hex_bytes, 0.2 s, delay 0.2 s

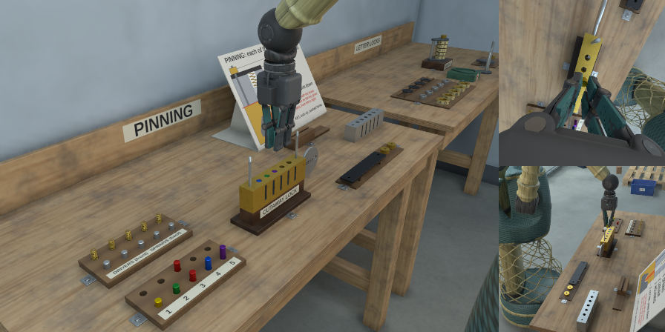R 60 388 871, 1 100 -1, 77 -1 -64, 11. Camera 564, 0 46 89, 100 1 0

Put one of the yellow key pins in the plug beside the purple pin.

80280386C800800800ED7
